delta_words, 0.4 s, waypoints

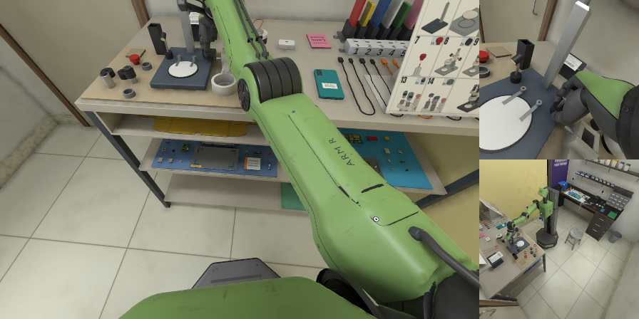R -110 308 654, -16 99 5, -20 -9 98, 18, tips 14 31 124, 23 64 125, 7 63 126, -10 44 56. Base. Camera 366, 0 82 58, 100 0 0

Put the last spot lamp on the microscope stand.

R down 5 tipaway 0 close 15t501513496i499493498m500494498r500500500 B500500500
